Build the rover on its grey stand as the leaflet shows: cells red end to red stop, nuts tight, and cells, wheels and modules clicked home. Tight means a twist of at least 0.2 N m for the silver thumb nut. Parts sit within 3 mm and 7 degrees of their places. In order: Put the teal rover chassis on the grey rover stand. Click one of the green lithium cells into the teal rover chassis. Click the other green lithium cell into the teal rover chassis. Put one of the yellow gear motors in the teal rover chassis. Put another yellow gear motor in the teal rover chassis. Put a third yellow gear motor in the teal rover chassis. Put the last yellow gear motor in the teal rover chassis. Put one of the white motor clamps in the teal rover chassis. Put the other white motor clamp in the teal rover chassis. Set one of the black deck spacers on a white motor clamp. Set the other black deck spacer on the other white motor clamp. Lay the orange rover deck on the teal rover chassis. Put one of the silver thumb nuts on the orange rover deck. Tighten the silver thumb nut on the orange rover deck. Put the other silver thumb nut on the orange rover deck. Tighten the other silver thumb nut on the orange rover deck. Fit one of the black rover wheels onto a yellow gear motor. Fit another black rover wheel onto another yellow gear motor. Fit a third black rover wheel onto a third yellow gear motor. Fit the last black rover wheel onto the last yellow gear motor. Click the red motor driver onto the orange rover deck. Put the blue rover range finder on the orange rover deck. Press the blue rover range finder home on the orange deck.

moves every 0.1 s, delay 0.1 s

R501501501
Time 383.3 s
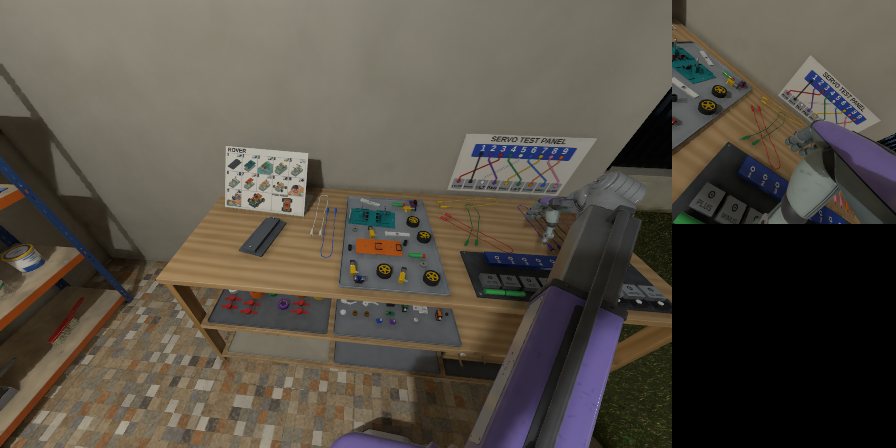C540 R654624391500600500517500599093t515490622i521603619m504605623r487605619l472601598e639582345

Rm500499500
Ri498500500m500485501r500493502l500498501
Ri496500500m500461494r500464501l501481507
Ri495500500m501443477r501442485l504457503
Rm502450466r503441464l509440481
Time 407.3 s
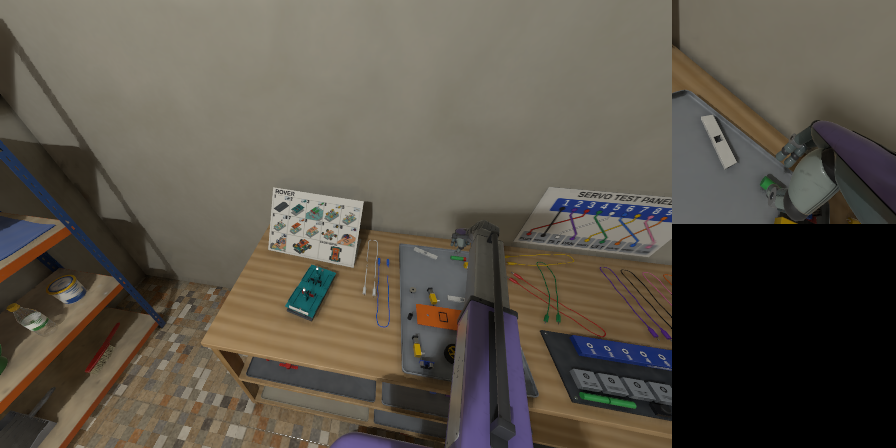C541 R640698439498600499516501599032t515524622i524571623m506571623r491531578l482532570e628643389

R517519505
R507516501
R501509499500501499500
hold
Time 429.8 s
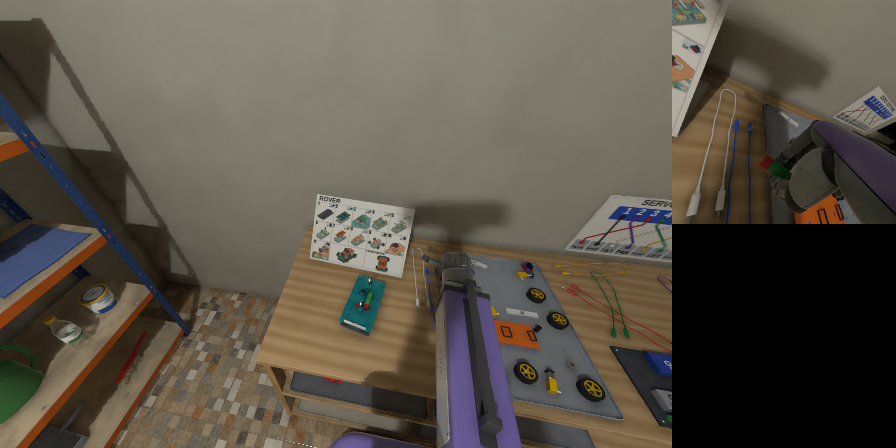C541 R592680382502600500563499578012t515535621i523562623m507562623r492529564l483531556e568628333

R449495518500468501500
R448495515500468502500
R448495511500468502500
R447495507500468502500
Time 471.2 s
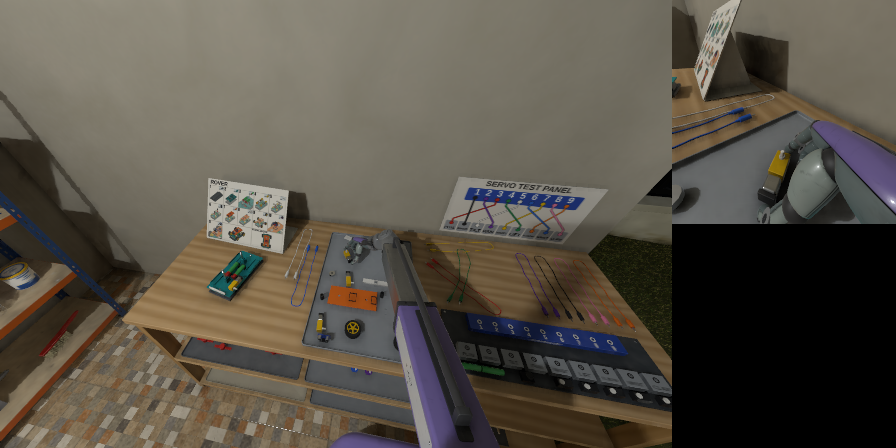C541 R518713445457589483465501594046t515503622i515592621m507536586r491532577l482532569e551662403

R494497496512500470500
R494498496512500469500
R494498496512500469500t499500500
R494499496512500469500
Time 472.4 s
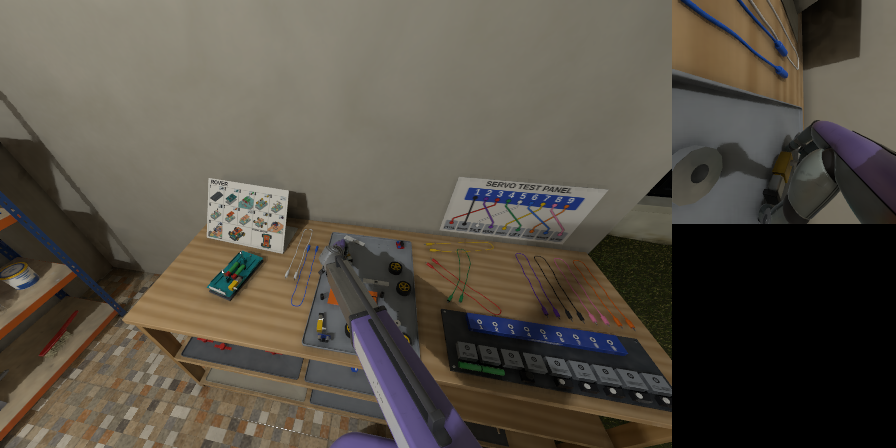C541 R515718445566571525465500594047t515503622i515592621m507536587r491532578l481532570e501673384

R499500498503500490500t500501500i500502499
R500499499502500495500t500505500i500499500
Rt500508500i500495501
Rt500510500i500493501
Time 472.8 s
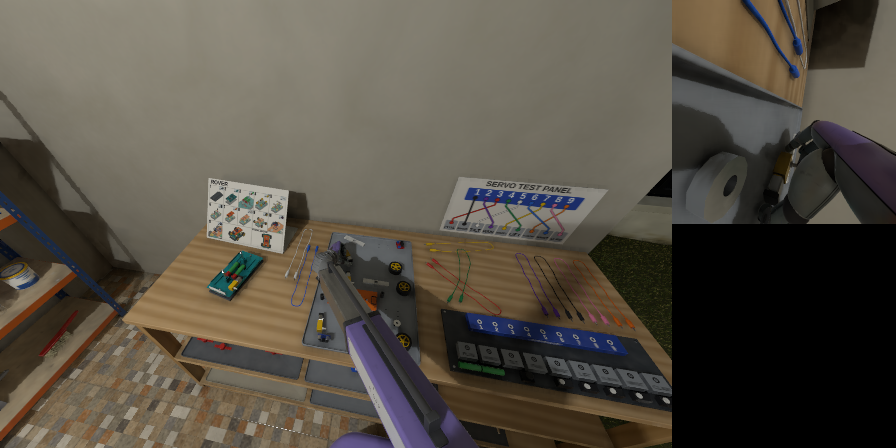C541 R515718445574561528465500594044t515505622i515592621m507536587r491532578l481532570e498675383

Rt500509500i500491501
Rt500503501i500492501
Rt501502500i501485501m500499499r500499499l501500500
Rt501511499i501479500m500498496r500499496l501499497
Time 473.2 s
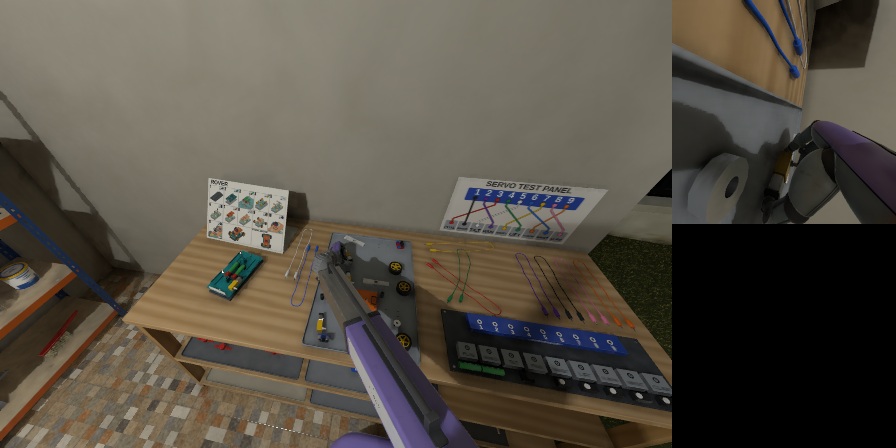C541 R515718445574561528465500594037t514509622i515586622m507536587r491532578l482532570e498675383

Rt502520497i502476498l502499496
Rt502522497i501480498m500498496r500499496
Rt502524497i502480498m500498496r500499496l502500496
Rt502520498m500498496r500499496l501499496
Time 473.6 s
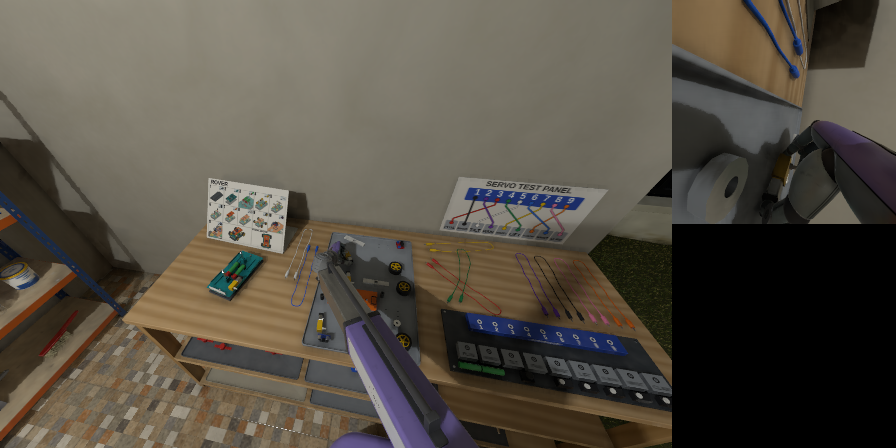C541 R515718445574561528465500594035t515508622i515582623m507534582r492530574l483531566e498675383

Ri502478499m500499496r500499496l501499496
Rt502520497m500499496r500499496l501499496
R497493499500501502500t502521497m500499496r500499496l501500497
R489482498499503505500t502520497m500499496r500499496l500500497
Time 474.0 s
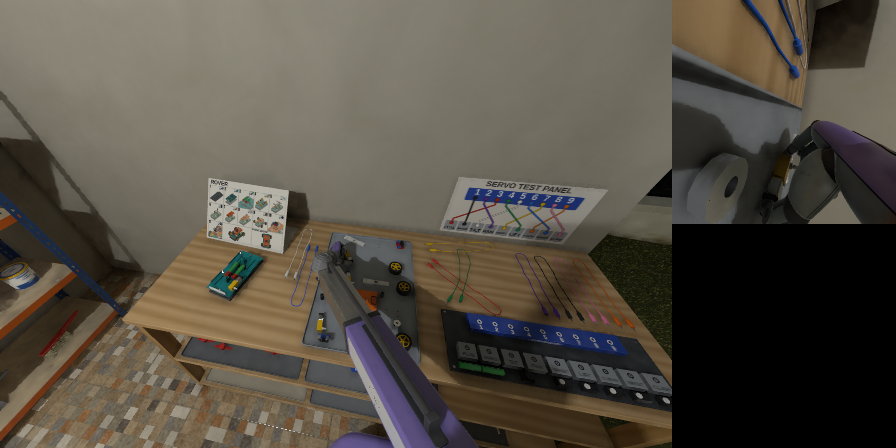C541 R515718445574562527465500594034t515508622i515582623m507532577r492529570l484530560e498675383

R474476495497506511500m500499496r500499496
R455478492495509518500
R442481491494511524500m500501498r500500497l500501499
R437483490494513527500
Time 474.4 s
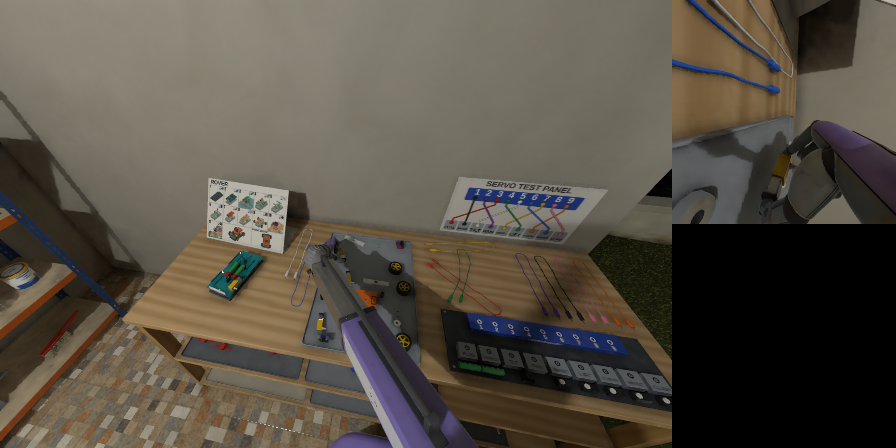C541 R501710442563575518475499597034t516508622i515582623m507531572r492528566l483530558e487662385

R437484489495513528500t500520497m500501498
R437484489496513529500r500501498
R437484489498513529500
R438485489499513529500
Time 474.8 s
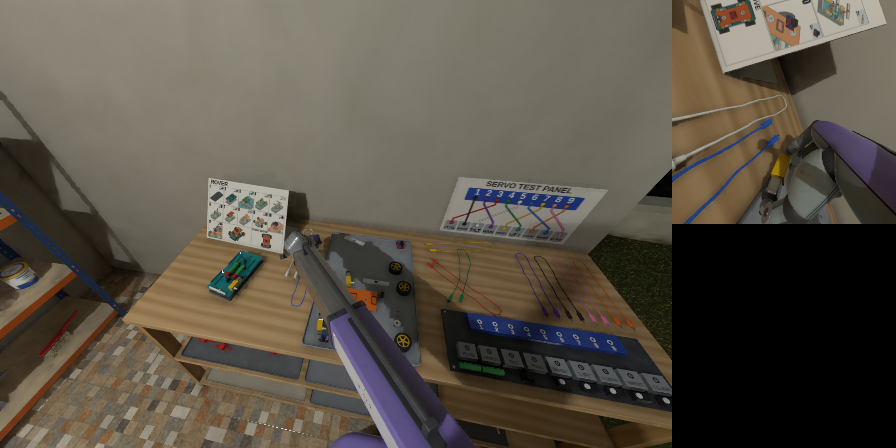C541 R474705437531595503493499600035t515508622i515582623m507532570r492529564l483531556e474651386

R437486488501513529500
R438487488502513529500
R438487487503513529500
R438489487505513529500
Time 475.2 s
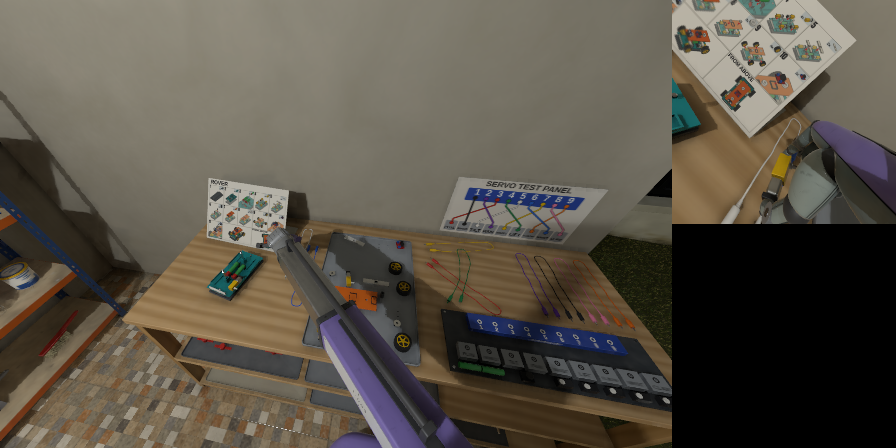C541 R447700433493600502512498599035t515508622i515582623m507532570r492529564l483531556e463647382

R440493487506513528500
R444497488507513527500
R454502489507511524500
R465508491507509520500
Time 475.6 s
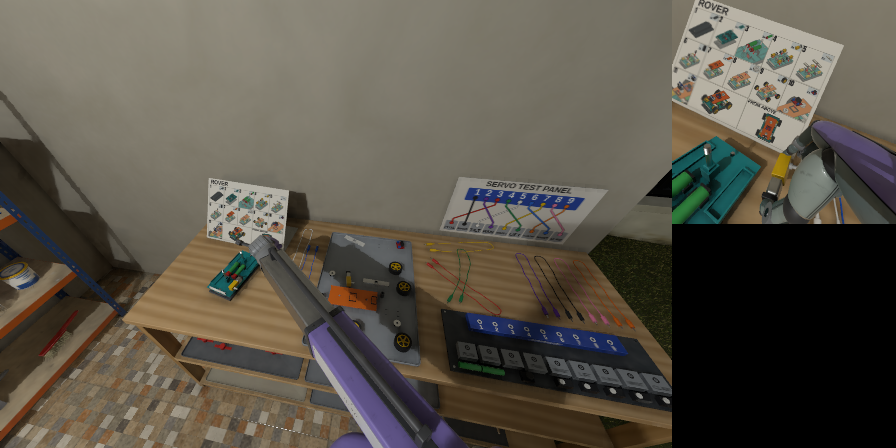C541 R422698429459590514530498595035t515508622i515582623m507532570r492529564l483531556e452651373

R478513493506507514500
R490514497504504509500
R497511498502502505500
R501505499
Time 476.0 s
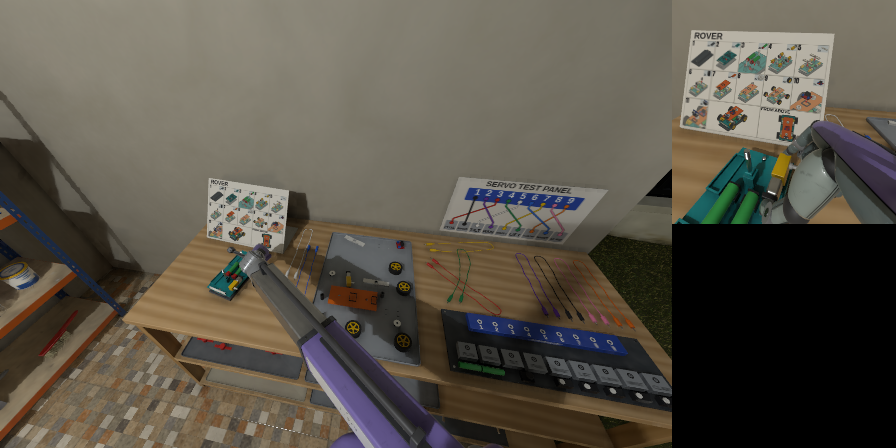C541 R413703427445580524538498592035t515508622i515582623m507532570r492529564l483531556e449660369

hold
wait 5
R501499500
hold
hold
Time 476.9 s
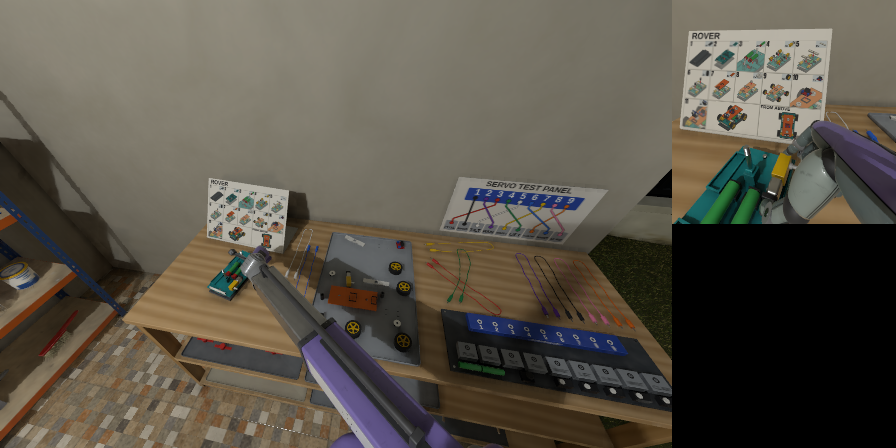C541 R413704427445580525539498592035t515508622i515582623m507532570r492529564l483531556e449660369

hold
R501500500
R501502500500500501500
R501504500500499501500
R501504500501499501500
R501503500
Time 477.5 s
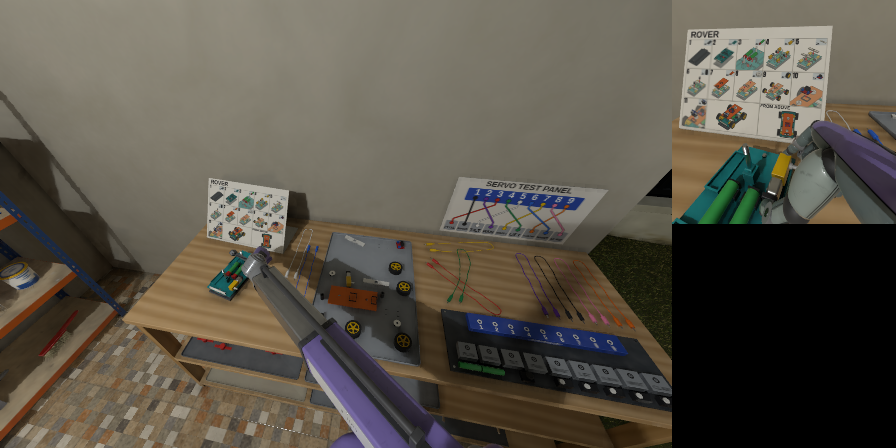C541 R414705427444579524538499592035t515508622i515582623m507532570r492529564l483531556e450662369

R501502500
R501502499
R501502499
hold
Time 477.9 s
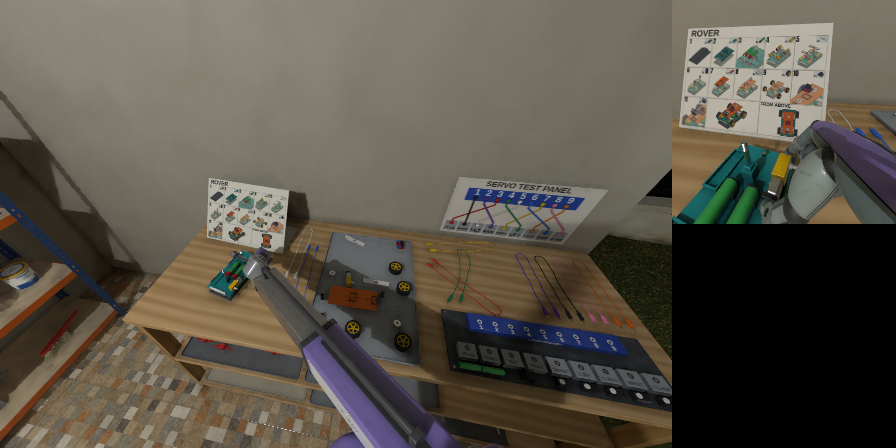C541 R414707427444579525538498592035t515508622i515582623m507532570r492529564l483531556e450664369

R500501499
R500502499t499520497i502478498
R501502500
R501499500
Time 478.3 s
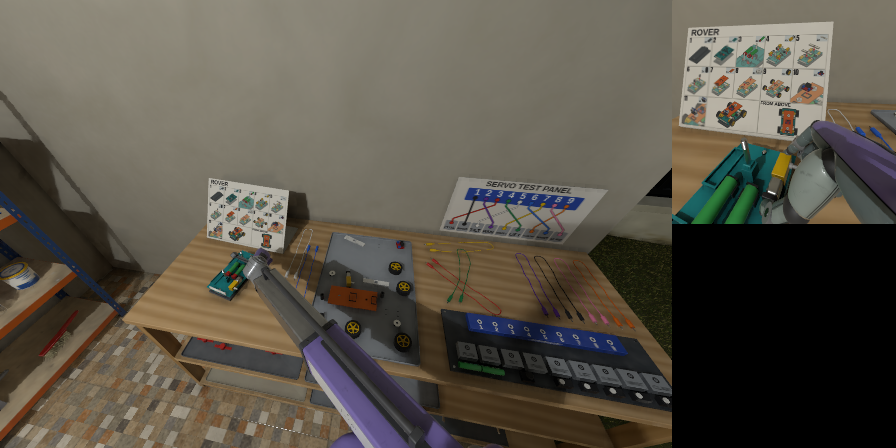C541 R413707427444579525538498592034t514508622i515582623m507532570r492529564l483531556e450664369

hold
hold
R501499499
Rt501520497
hold
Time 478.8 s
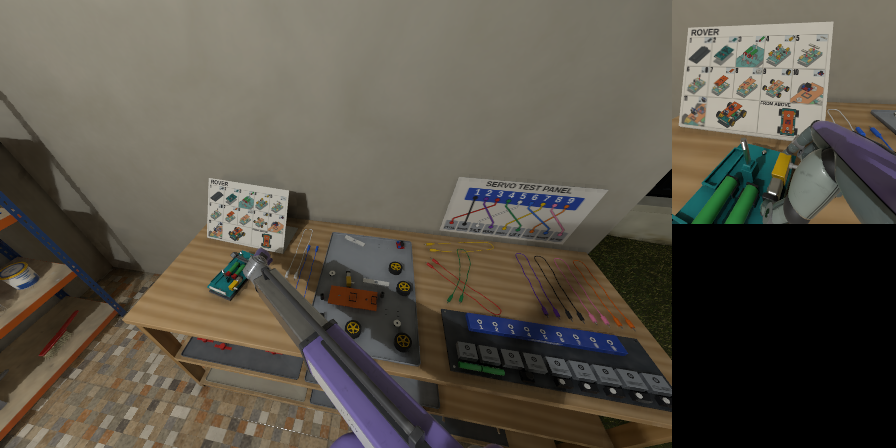C541 R414707427444579525538498592034t514508622i516582623m507532570r492529564l483531556e450664369

hold
R501497499
R501496499
R500496499499501501500t502520497
R500497498499502501500
R500499498
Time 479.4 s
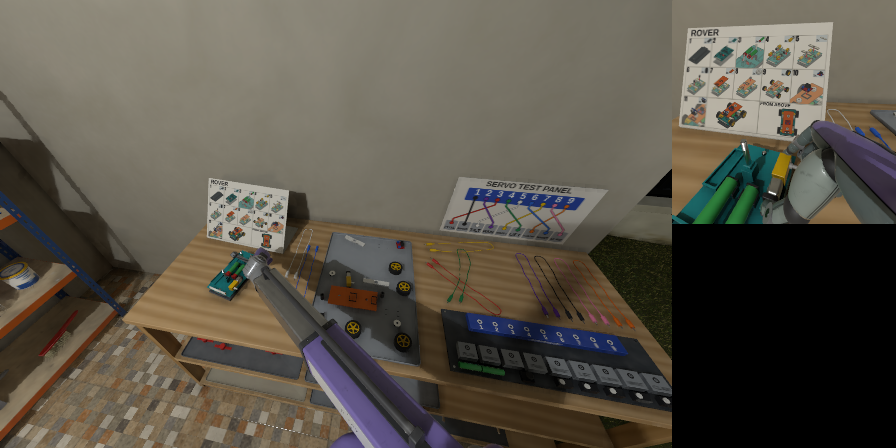C541 R413706427444579525539499592034t514508622i515582623m507532570r492529564l483531556e449663369

R500501499
hold
R501501500
R501502500
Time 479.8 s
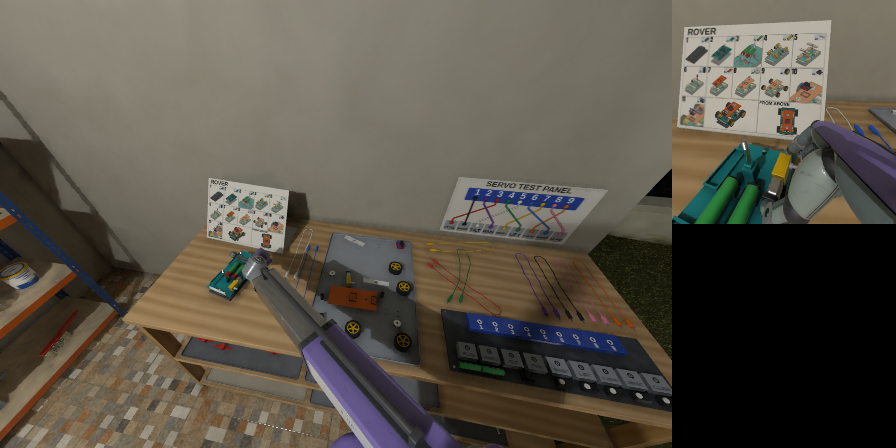C541 R413707427444579525540499592034t515508622i515582623m507532570r492529564l483531556e449664369

R500502499
R500501499
R501501499
R501502500
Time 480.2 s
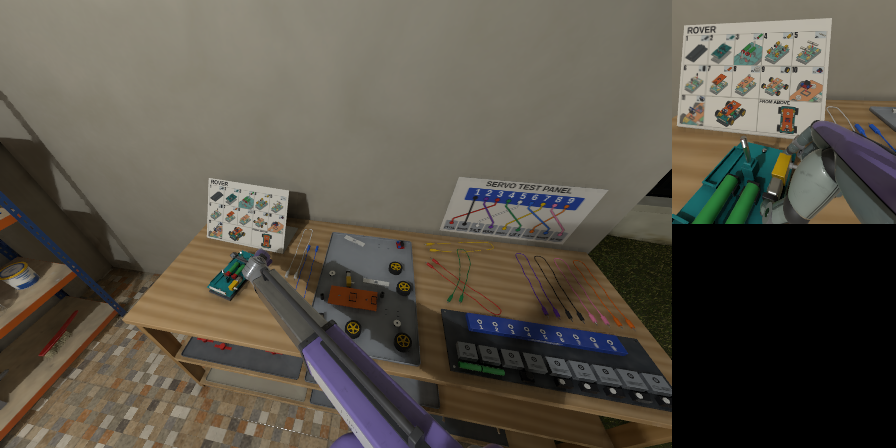C541 R413708427444579525540499592034t514508622i515582623m507532570r492529564l483531556e449665369

hold
hold
Rt501519498i501480499
Rt500509500i500490500
Rt500499500i501500500r500500499
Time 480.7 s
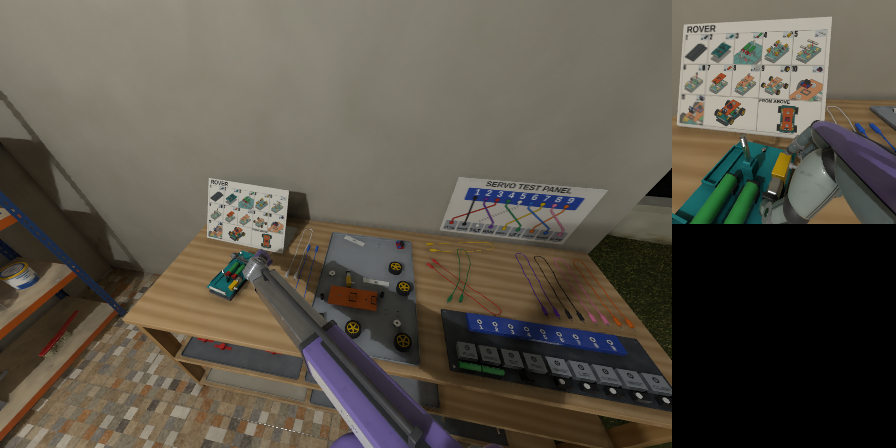C541 R413708427443579525539499592035t515508622i515583623m507532570r492529564l483531556e449665369

Ri501500500r500500499
Ri500501500r499500500
Rt500499500r499500500
R501499499i500501500r501500500
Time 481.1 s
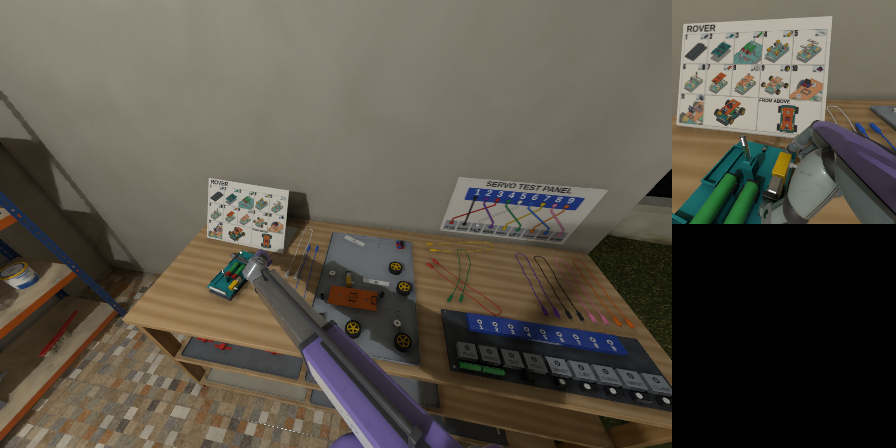C541 R413709427444579525540499592038t515506622i515584623m507532570r492529564l483531557e449665369

Rt500495499i500505499m500500502r500500501l500500502
Rt500494500i500508499m500501508r500501505l500499505
Rt500497500m500502511r499501506l500500509
Rm500502511l500500505
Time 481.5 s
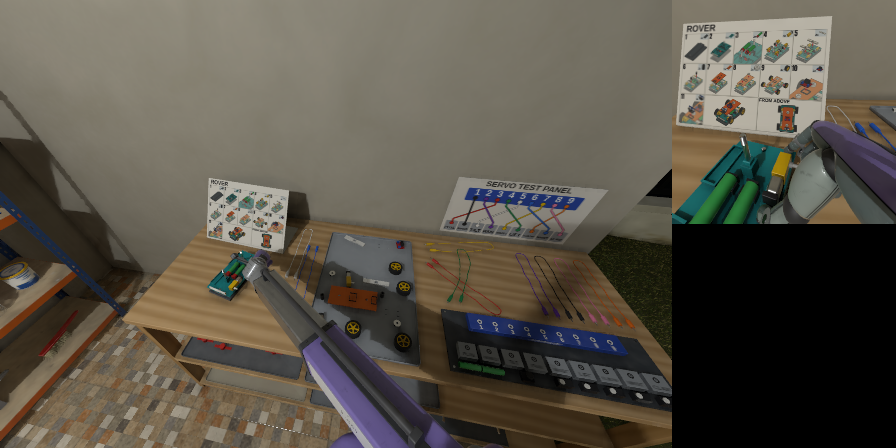C541 R413709427444579525540499592047t515500622i515592622m507533578r492529569l482531561e449665369

Rt500502500m499503508r499501503l500500505
Rm499502505r500501503l500501506
Rr500501503
Rm500501502r500501505l500502505
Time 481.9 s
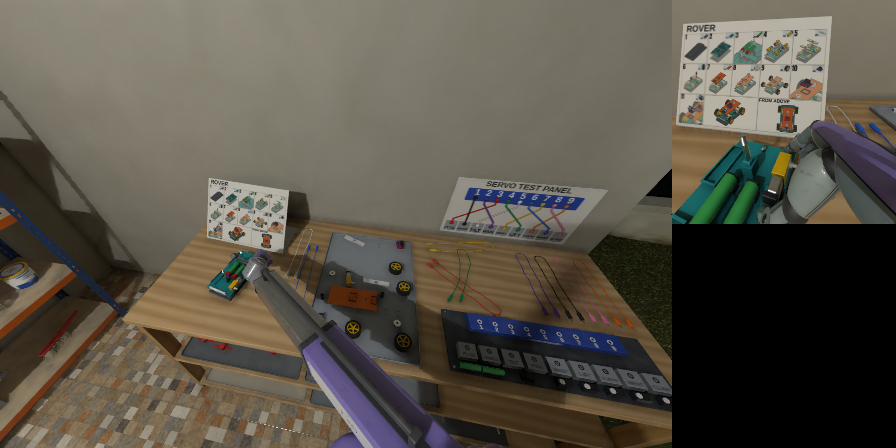C541 R413709427444579525540499592047t515502622i515593622m506536586r492531575l482531568e449665369

R501490499t500503500i500497501
R500478499500499500500t500505500i500495501m501500500r500500501l500501501
R501467500500492498500t500501500i500499500r499500500l500500501
R501461501499481495500t500501500i500497500
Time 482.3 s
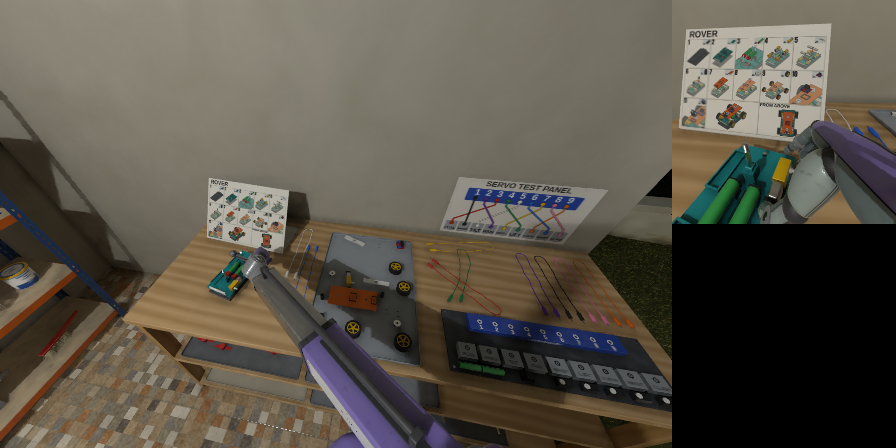C541 R413702427444579523536499593042t515506622i516589622m507536586r491531578l481532570e450659369

R506466498498472493500i500501500
R512475493499469493500m499500501
R518485488500468493500
R521491485500468492500t500499500r501500500
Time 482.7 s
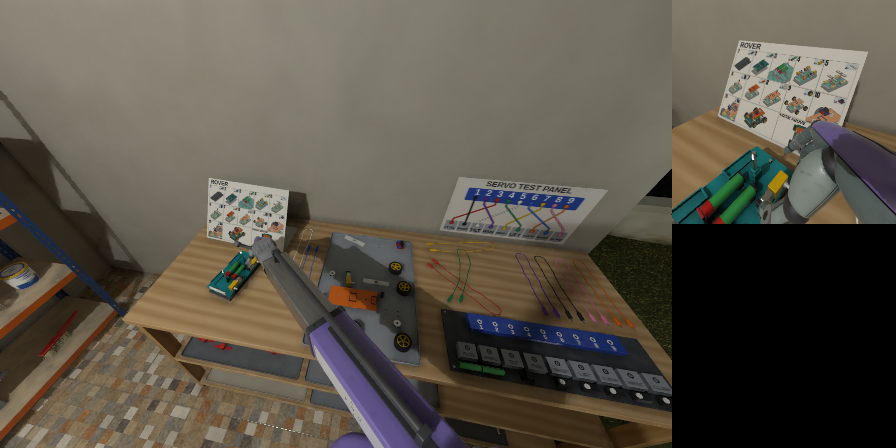C541 R417692424448585500497498600042t515506622i516590622m506536587r491531578l481532571e462648376

R523494482501468492500
R524495481502468493500
R526497480503467493500
R526498479503467493500
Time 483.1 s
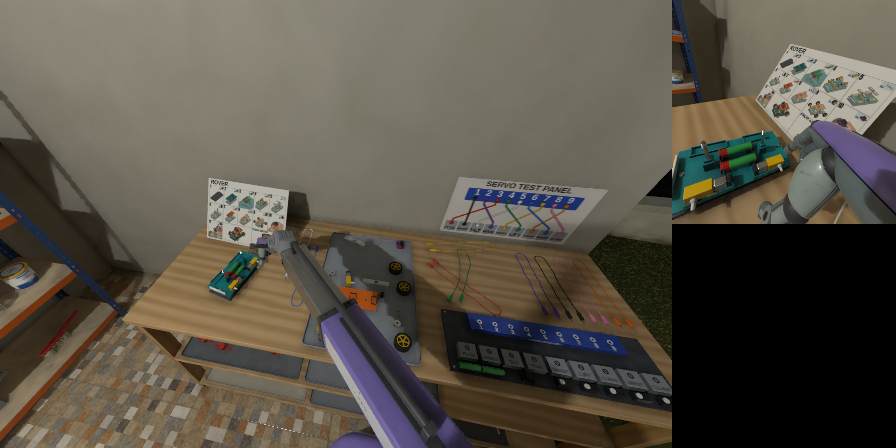C541 R427691416462591482454498589043t515505622i516590622m506536587r492532578l481532571e474644380

R526499478504468493500
R526500477505468494500
R527501476506468494500
R528501476506468495500
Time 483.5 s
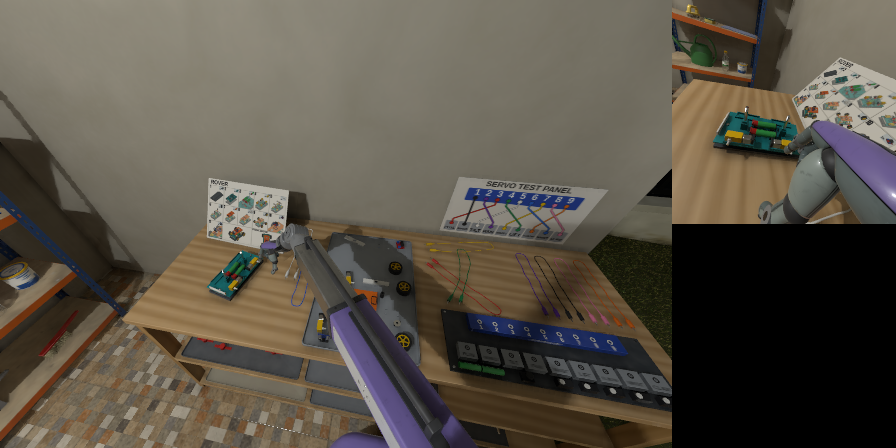C541 R438691407480595477421498561043t515505622i516590622m506536587r492532578l481532571e483642382

R528501476506468496500
R528501476507468496500
R528502475508468497500
R528502475508468498500
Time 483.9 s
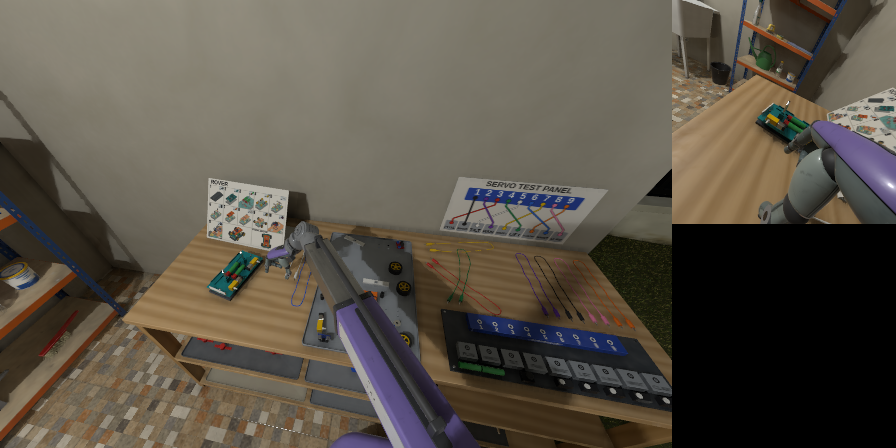C541 R449692398494598482402498521043t515505622i516590622m506536587r492532578l481532571e490641381

R529502475507468499500
R529502475507468499500
R529502474508468500500
R529502475508468501500
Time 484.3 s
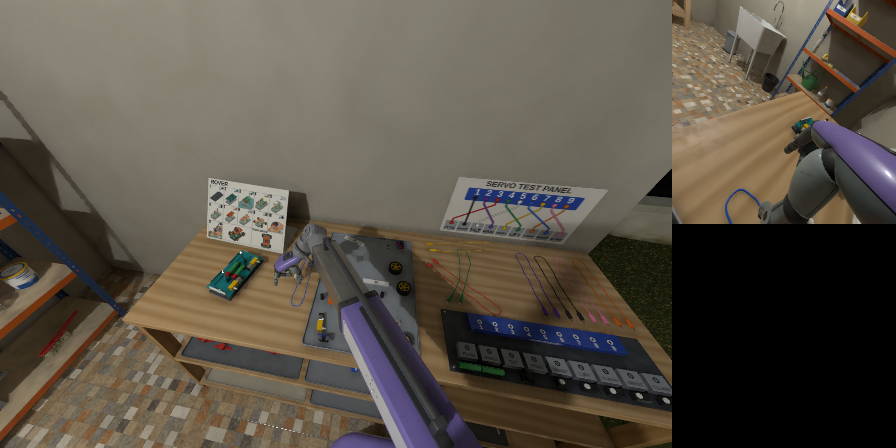C541 R460693388500600493403498477043t515505622i516590622m506536587r492532578l481532571e496641379

R530503475507468502500
R530504475507468503500
R529505475506468504500
R529505476506468505500
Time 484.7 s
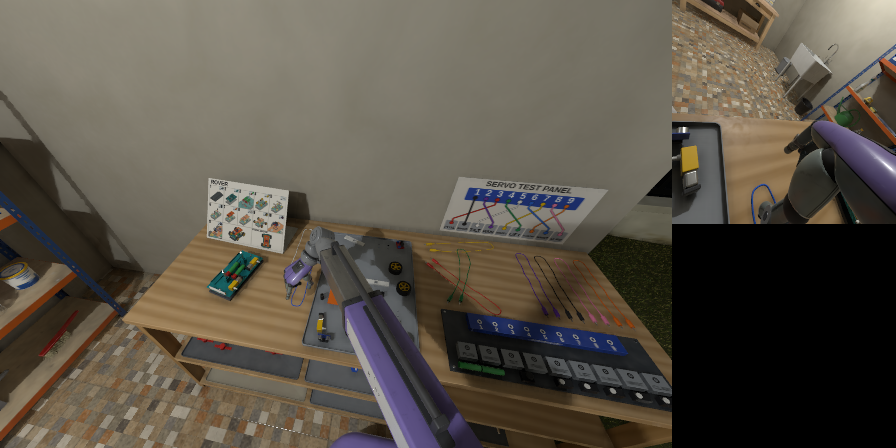C541 R472695379496600504422499437043t515505622i516590622m506536587r492532578l481532571e502641374

R529506477505468505500
R529507477504469506500
R527509479504469506500
R525511481503471506500
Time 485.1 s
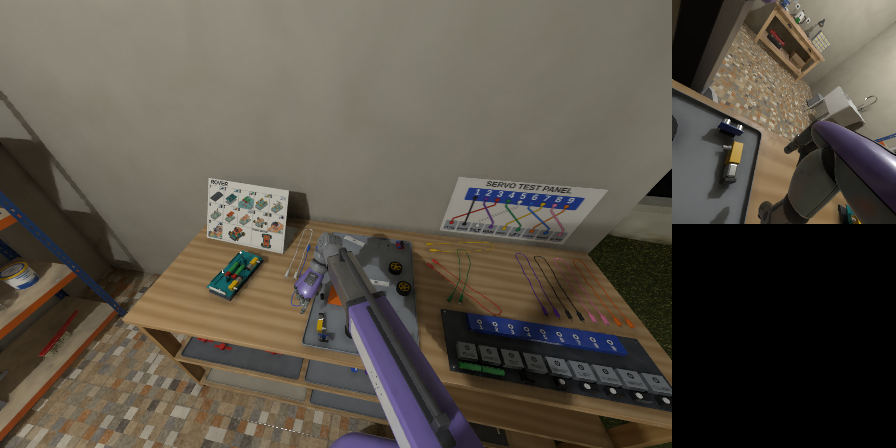C541 R482698371484598507456499410043t515505622i516590622m506536587r492532578l481532571e508644370

R521512484502474505500
R516514488501478504500
R510514493501483503500
R505514497500488502500
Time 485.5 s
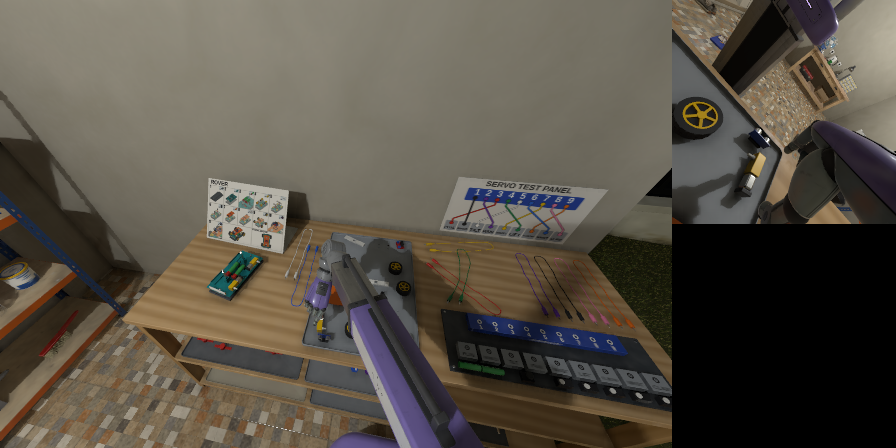C541 R488703366475597503486500401043t515505622i516590622m506536587r492532578l481532571e509649369

R503510498500493501500
hold
R501500499
hold
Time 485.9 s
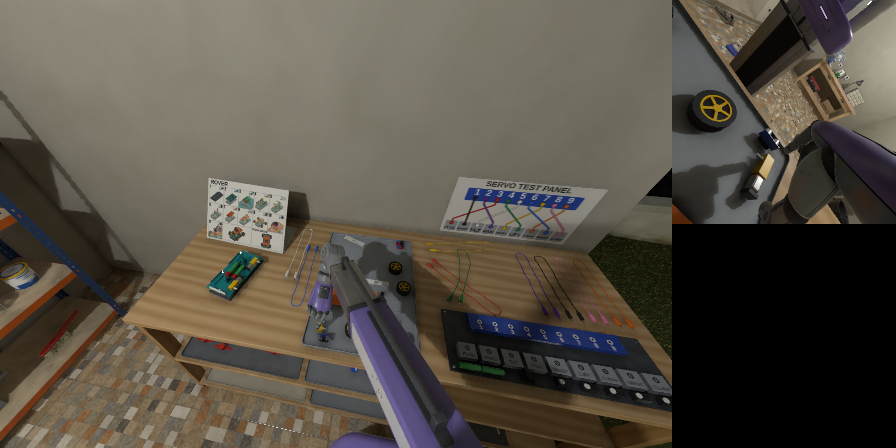C541 R489706365474597502493500400043t515505622i516590622m506536587r492532578l481532571e508651369

hold
R502510499
R503521498500499500500
R502525498
R501521498
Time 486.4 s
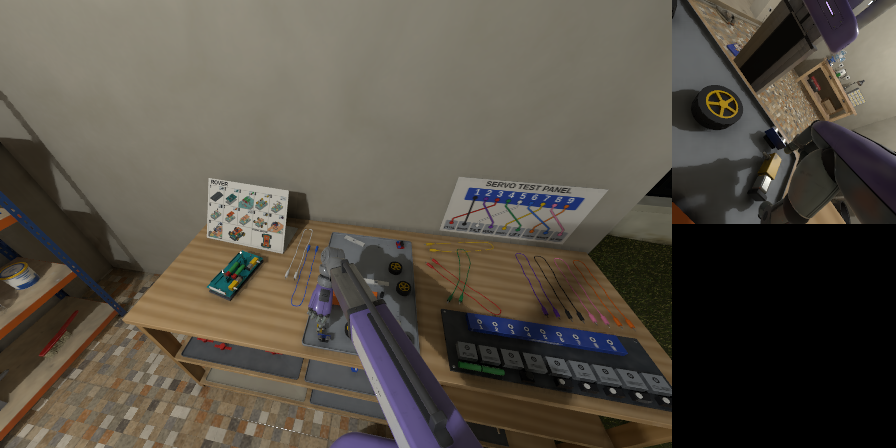C541 R489713365474597501493499400043t515505622i516590622m506536587r492532578l481532571e508657369

R501512499
R501504499
hold
Rt500501500i500498500
Rt500504500i500495501
Rt500508500i500492501
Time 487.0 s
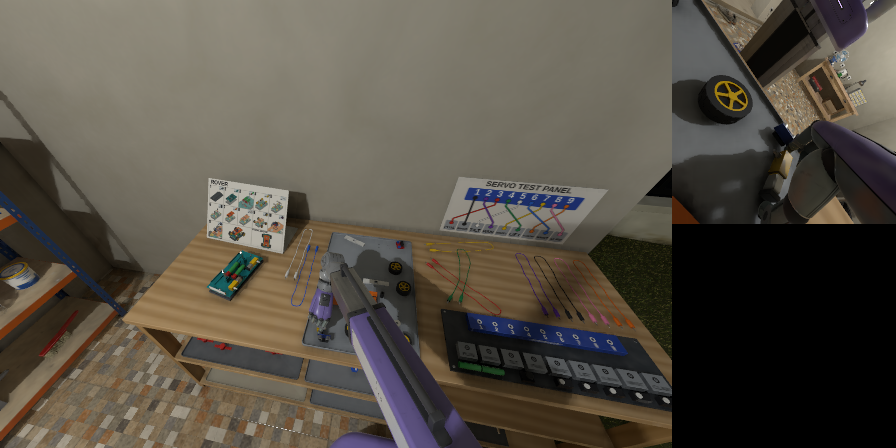C541 R489716365474597501493500400042t515505622i516589622m506536587r492532578l481532571e508660369

Rt500510500i500490501
Rt500503500i500497500
Rt500507499i500490500m500499497r500499497l501500498
Rt501515498i501483500m501498496r500499496l502499496
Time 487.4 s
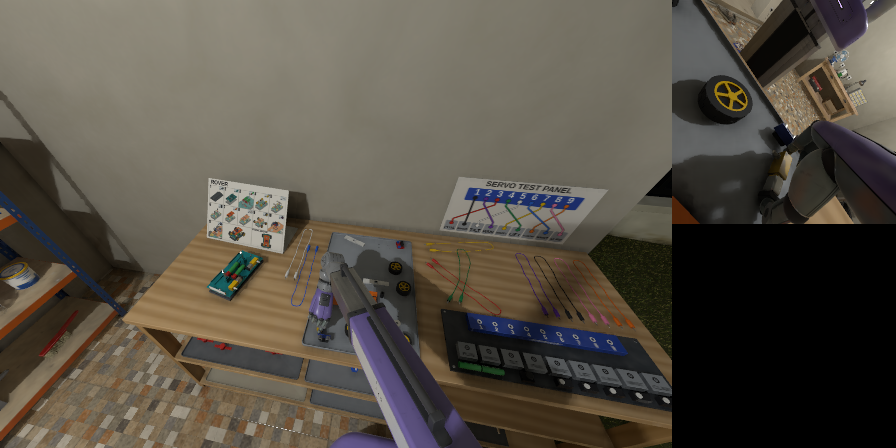C541 R489716365474597501493500400038t515508622i516585623m506536587r492532578l481532571e508660369

Rt501519498i501481500m501498496r500499496
Rt501521498i501478499m500498496r500499496l502499496
Rt502523497m500498496r500499496l502499496
Rt502524496m500499496r500499496l501499496
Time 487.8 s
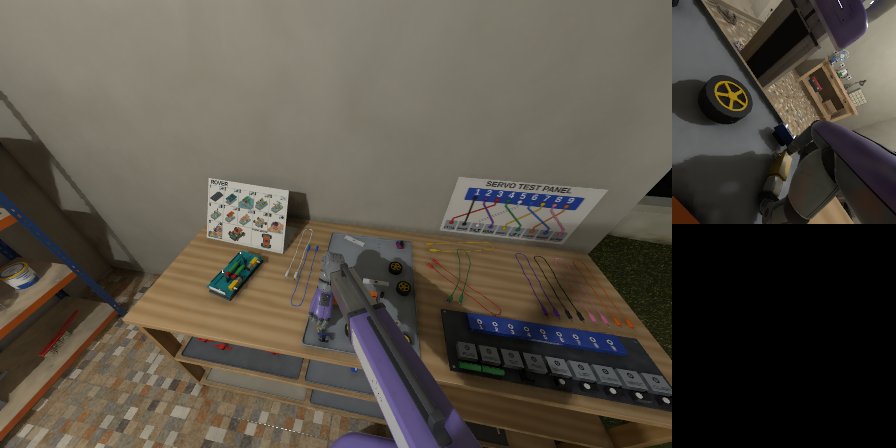C541 R489716365474597501493500400035t515508622i515583623m507533582r492530574l483531565e508660369

Rt502523497m500499496r500499496l501499496
Rm500499496r500499496l501500497
Rm500499496r500499496l501500497
R502493498m500499496r500499496
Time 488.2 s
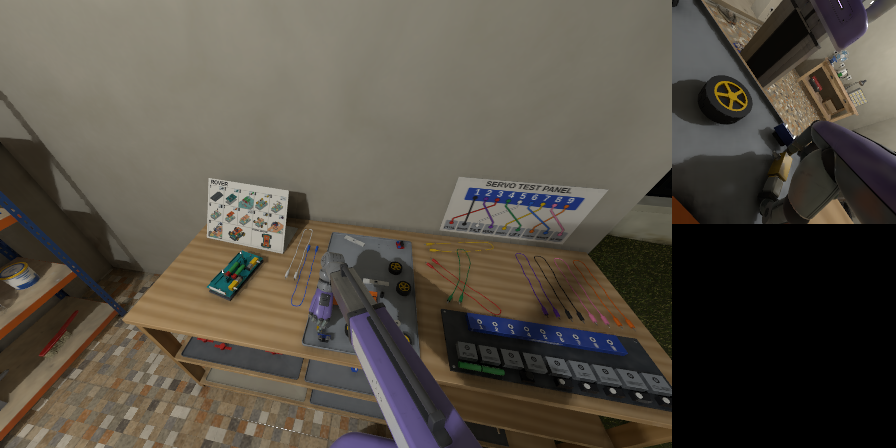C541 R489716365474597501493500400034t515508622i515583623m507532576r492529569l484530560e508660369

R503480496m500500496r500499496
R506468490r500500496l500501499
R510461482
R512462478m500501498l500501499
